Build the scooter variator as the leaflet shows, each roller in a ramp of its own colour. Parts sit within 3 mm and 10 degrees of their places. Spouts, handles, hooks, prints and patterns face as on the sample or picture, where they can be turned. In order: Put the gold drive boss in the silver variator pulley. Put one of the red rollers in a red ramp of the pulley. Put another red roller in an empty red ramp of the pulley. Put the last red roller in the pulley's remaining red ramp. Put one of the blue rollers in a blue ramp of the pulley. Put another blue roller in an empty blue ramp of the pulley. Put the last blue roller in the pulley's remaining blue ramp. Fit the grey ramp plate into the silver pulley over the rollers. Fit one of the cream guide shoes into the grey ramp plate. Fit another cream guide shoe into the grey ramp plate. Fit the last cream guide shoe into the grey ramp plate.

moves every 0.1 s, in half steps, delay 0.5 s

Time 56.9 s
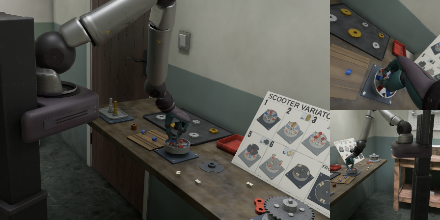C519 R515637576494600504588503548007t515532624i515563625m507545563r490542556l478542551e496504523

R464494516521548501500m500500502r500500502l500500502
R464498516519548501500m500500502
R464498516519546501500m500500502r500499501
R464500516520546499500m500500502r500499501
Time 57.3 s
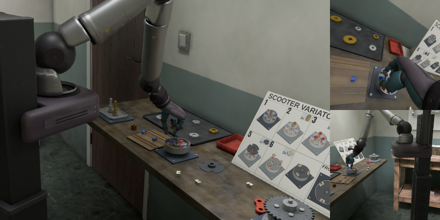C519 R512633578493599511594502533008t515531624i516563625m507544569r490541562l478539557e494502524

R465500515520548497500m499500502
R464502516519548494500
R464504516519548494500m500500501
R463506518519548494500e503548548
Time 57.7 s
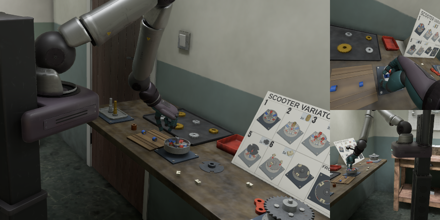C519 R506632582497597525600502504008t515531624i516563625m507543572r490541565l478539559e495505526

R461508518518548492500e501554554
R461510518518548492500
R461514518517546489500
R463520518517546489500
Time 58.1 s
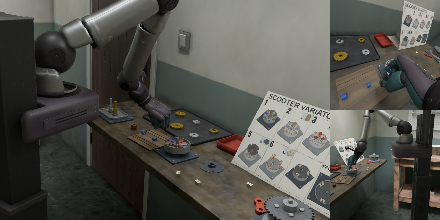C519 R501632585507594534598501479008t515531624i516563625m506543574r490540566l478539559e496509531

R467526515515544489500
R472532513513542488500
R480532507511536489500
R488528504507528492500
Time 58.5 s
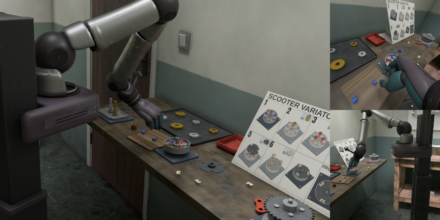C519 R496633588518590540590501457008t515531624i516563625m506543574r490540566l478539559e496517539

R494518500507518494500
R496510499
hold
hold
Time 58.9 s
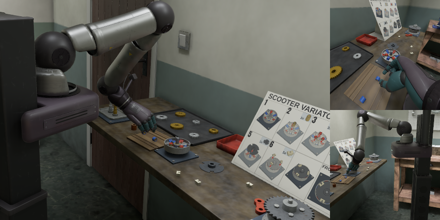C519 R492637590533585541577500437008t515531624i516563625m506543574r490540566l478539559e494527550

hold
hold
hold
hold
